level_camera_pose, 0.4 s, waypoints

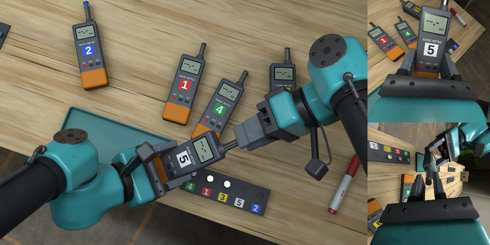R 107 726 129, -78 53 -32, -56 -83 1, 21. L -17 792 91, 81 47 34, 38 1 -93, 55. Camera 920, 0 98 21, 100 0 0
R527681282422553468444417501021 L496698273581547534538501407055

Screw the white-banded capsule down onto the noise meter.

R527681282422553468447416489027 L496698273581547534538501407045
